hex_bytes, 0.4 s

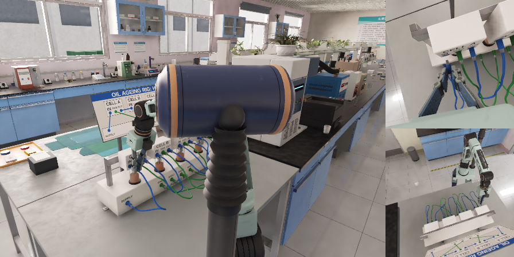R -225 503 897, -23 95 22, 69 0 73, 12. Base. Camera 727, 1 34 94, 100 -2 0

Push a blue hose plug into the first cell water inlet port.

80F8037FF800800800FF1800800800
